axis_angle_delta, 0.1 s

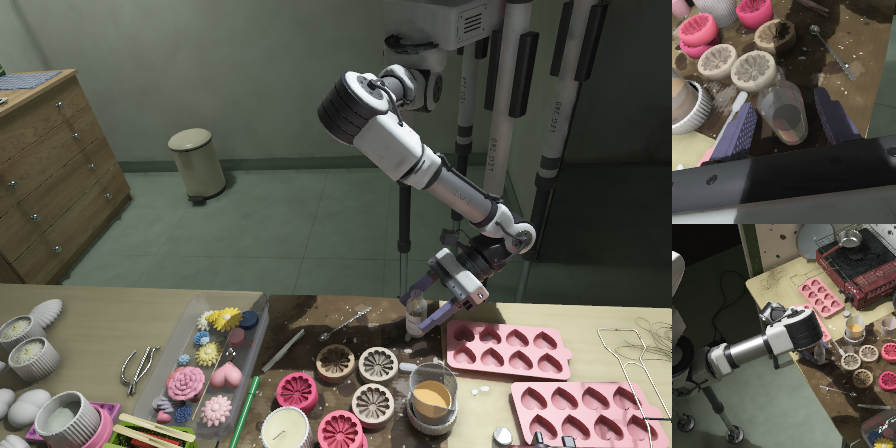R 552 315 56, 84 -22 -50, -26 -96 -1, 60. Camera 930 678 682, -42 -67 -61, -79 60 -11

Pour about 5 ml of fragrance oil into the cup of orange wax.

position: 1.1 -0.3 -0.7; rotation: 0.80 0.40 0.45 0.1
